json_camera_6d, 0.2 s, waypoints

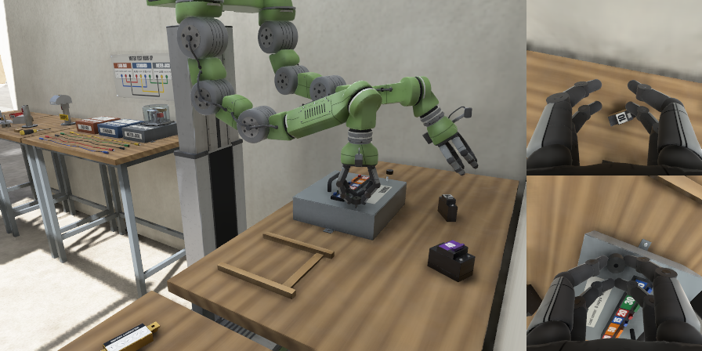R 249 56 1012, 4 95 31, -97 -4 23, 19, tips 19 -15 146, 18 20 147, -18 7 143, -18 -7 143. L 566 -31 1063, 58 81 0, -43 30 -85, 36, tips 19 26 147, 18 -26 147, -18 -27 146, -18 26 147. Base. Camera 485, -4 -95 -32
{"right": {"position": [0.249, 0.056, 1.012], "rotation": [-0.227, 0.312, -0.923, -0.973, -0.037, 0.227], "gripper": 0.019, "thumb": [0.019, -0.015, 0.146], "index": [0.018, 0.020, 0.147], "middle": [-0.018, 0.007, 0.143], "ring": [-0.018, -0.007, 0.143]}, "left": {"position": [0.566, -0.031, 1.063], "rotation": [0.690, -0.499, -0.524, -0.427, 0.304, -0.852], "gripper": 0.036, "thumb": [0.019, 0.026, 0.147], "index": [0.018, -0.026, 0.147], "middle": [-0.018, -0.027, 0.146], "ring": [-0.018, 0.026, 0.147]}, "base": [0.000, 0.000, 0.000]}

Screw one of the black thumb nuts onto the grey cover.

{"right": {"position": [0.249, 0.057, 1.012], "rotation": [-0.242, 0.319, -0.917, -0.970, -0.043, 0.241], "gripper": 0.004, "thumb": [0.019, -0.007, 0.143], "index": [0.018, 0.004, 0.142], "middle": [-0.018, 0.004, 0.142], "ring": [-0.018, -0.004, 0.142]}, "left": {"position": [0.567, -0.030, 1.062], "rotation": [0.687, -0.496, -0.531, -0.436, 0.305, -0.847], "gripper": 0.036, "thumb": [0.019, 0.026, 0.147], "index": [0.018, -0.026, 0.147], "middle": [-0.018, -0.026, 0.146], "ring": [-0.018, 0.027, 0.146]}, "base": [0.000, 0.000, 0.000]}
